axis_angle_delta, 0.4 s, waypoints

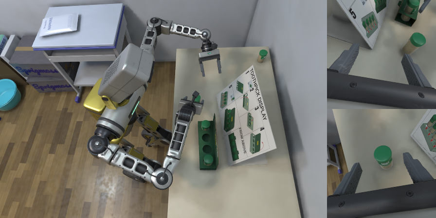R 326 208 130, -7 76 -64, 100 9 0, 79. L 359 406 132, 44 -69 -58, -84 -54 0, 81. Base. Camera 516 -357 1172, -27 39 -88, 91 39 -11

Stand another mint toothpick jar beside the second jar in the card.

right position: -0.1 2.8 -2.9; rotation: 0.02 -0.01 1.00 2.6; gripper: 6.8
left position: 0.0 0.0 0.0; rotation: 0.29 -0.38 -0.88 0.1
base: 0.0 0.0 0.0
